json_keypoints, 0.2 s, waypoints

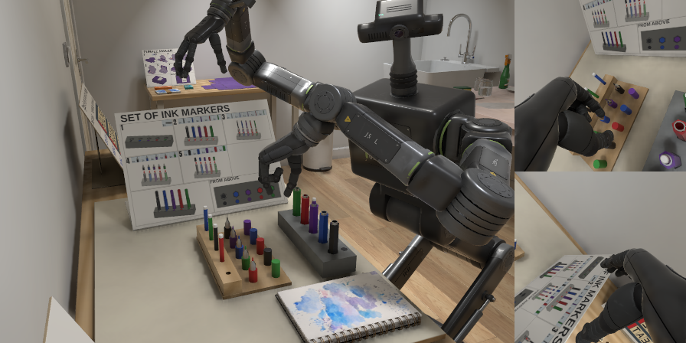R 450 -339 372, 0 0 -100, 100 0 0, 96, tips 15 -12 123, 21 106 124, 4 106 125, -13 107 122, -28 104 102. L 481 12 164, 1 -2 -100, -61 80 -2, 12, tips 15 -28 125, 15 -66 126, 7 -44 74, -10 -40 66, -21 -39 60. Base. Camera 1026 709 536, -54 -77 -35, -81 58 -2
{"right": {"points": [449.7, -339.3, 492.0, 391.9, -339.2, 371.9, 507.9, -339.2, 372.1], "thumb": [15.0, -12.0, 123.1], "index": [21.1, 105.6, 124.2], "middle": [4.0, 106.3, 125.3], "ring": [-12.5, 106.7, 121.6], "little": [-28.1, 104.4, 102.2]}, "left": {"points": [479.6, 15.0, 284.3, 471.0, 24.8, 163.9, 490.3, -0.5, 164.7], "thumb": [15.2, -28.0, 124.6], "index": [15.2, -65.9, 125.9], "middle": [6.6, -43.9, 73.9], "ring": [-9.9, -40.1, 65.7], "little": [-21.0, -39.0, 60.0]}, "base": [0.0, 0.0, 0.000]}

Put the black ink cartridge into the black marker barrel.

{"right": {"points": [449.6, -338.5, 492.7, 391.4, -338.6, 372.8, 507.4, -338.5, 372.6]}, "left": {"points": [532.1, -0.5, 278.9, 524.8, 8.7, 158.5, 544.0, -16.4, 159.6], "thumb": [14.5, -29.2, 124.6], "index": [15.1, -65.9, 125.9], "middle": [6.6, -44.0, 74.1], "little": [-20.7, -39.1, 60.0]}, "base": [-0.1, 0.0, 0.000]}
